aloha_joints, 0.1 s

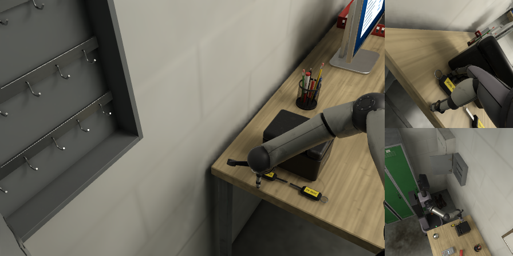R joints 112 60 32 98 61 70 -49, 462 -398 13, 0 0 -100, 14 -99 0, 70, tips 13 -2 105, 18 81 106, 3 81 106, -10 81 102. Torso joints 766. Camera 181 286 868, 47 -58 -66, -81 -58 -6
[1.947, 1.040, 0.564, 1.709, 1.065, 1.225, -0.859, 0.87, 0.013, -0.002, 0.105, 0.018, 0.081, 0.106, 0.003, 0.081, 0.106, -0.010, 0.081, 0.102, 0.766]

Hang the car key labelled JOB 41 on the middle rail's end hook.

[1.956, 1.051, 0.556, 1.724, 1.064, 1.239, -0.855, 0.87, 0.013, -0.002, 0.105, 0.018, 0.081, 0.106, 0.003, 0.081, 0.106, -0.010, 0.081, 0.102, 0.766]
